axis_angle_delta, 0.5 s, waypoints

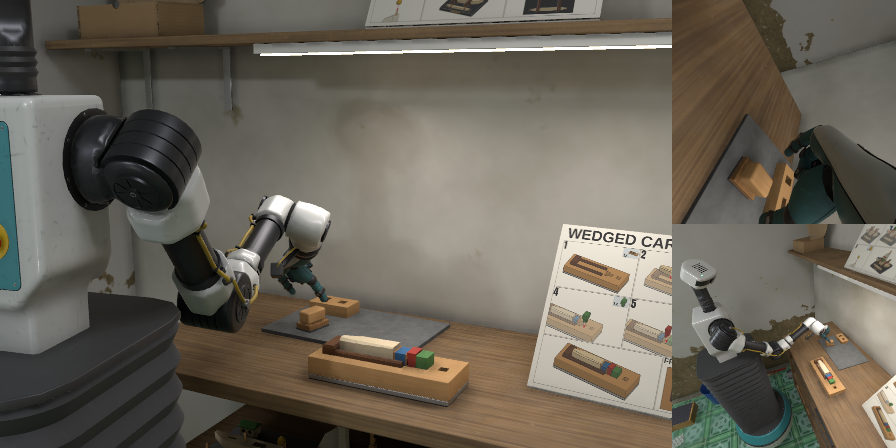R 670 -125 891, 49 -22 -84, 39 92 -2, 51, tips 15 2 125, 15 92 126, 6 43 74, -10 40 66, -21 40 59. Base. Camera -807 -702 1374, 92 32 -21, 32 -95 -2

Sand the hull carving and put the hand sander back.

position: -2.6 0.5 4.3; rotation: 0.10 0.99 -0.04 0.3; gripper: 5.4; thumb: 0.0 -0.2 0.0; index: 0.0 0.2 0.0; middle: 0.0 0.0 0.0; ring: 0.0 0.0 0.0; little: 0.0 0.0 0.0
base: 0.0 0.0 0.0
